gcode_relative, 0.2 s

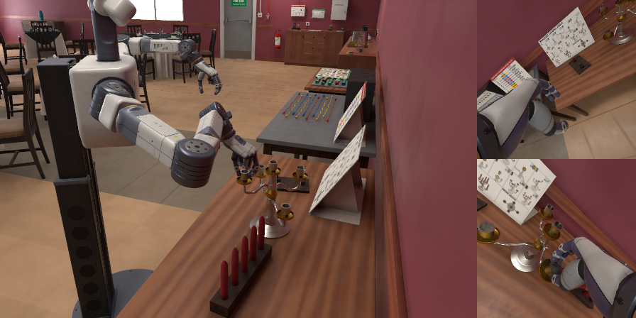R 473 -207 233, 1 0 -100, 89 -46 0, 20, tips 8 29 123, 24 63 125, 7 64 125, -9 41 58, -21 39 52. L 430 400 373, 0 0 -100, -91 42 0, 55, tips 15 -12 125, 24 -82 125, 6 -82 126, -10 -40 66, -21 -39 59. Base. Camera 223 -1291 769, 19 90 -40, 98 -20 2

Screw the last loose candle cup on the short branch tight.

T1 G91 G1 X0.0 Y0.7 Z0.0 A0.3 B0.0 C-0.9 S5.0
T1 M100 (ring) -0.9 0.7 -0.3
